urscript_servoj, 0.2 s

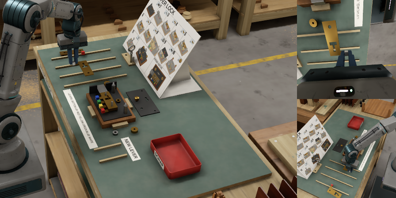R joints -23 17 20 104 -7 60 -42, 418 293 975, 0 -1 -100, -100 4 0, 11. Torso joints 437. Base. Camera -87 -1337 2104, 37 70 -61, 90 -43 6
servoj([-0.4060, 0.2953, 0.3430, 1.8165, -0.1219, 1.0547, -0.7345])
rq_move(229)
set_torso([0.437])
set_base([0.000, 0.000, 0.0000])

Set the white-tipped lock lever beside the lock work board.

servoj([-0.4574, 0.3569, 0.3200, 1.8442, -0.1433, 0.9630, -0.6898])
rq_move(255)
set_base([0.000, 0.000, -0.0003])
